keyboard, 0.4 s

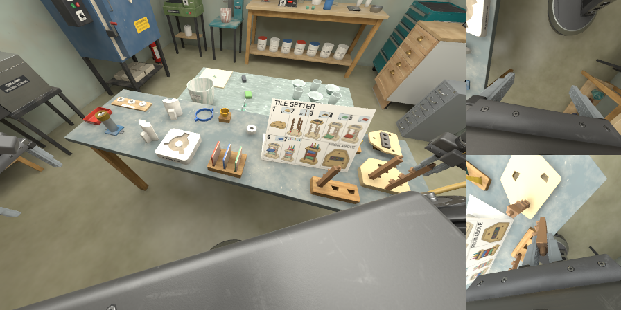R 628 442 258, 0 100 0, 58 0 -82, 16. L -451 327 149, 0 100 0, -10 0 -100, 110. Base. Camera 671, 0 81 58, 100 0 0

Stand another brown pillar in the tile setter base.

R> d87 r6 w31 q26 x7
